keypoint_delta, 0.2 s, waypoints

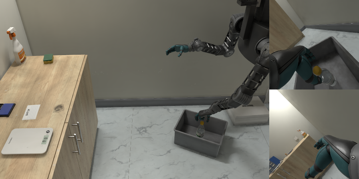R 262 994 1747, -62 16 -77, -78 0 63, 90, tips 15 -6 124, 21 99 126, 4 99 126, -13 99 122. L 525 1564 1604, 0 100 1, 96 0 -28, 67, tips 15 -6 124, 23 -88 125, 6 -88 125, -10 -40 65. Base. Camera 1804, -2 61 80, 100 3 0

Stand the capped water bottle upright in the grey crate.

R500500500503500496496500502t500500500i500500500r500500500 L500457499504500498495500501t500502500i500499500m500499500r500500501 B500500500
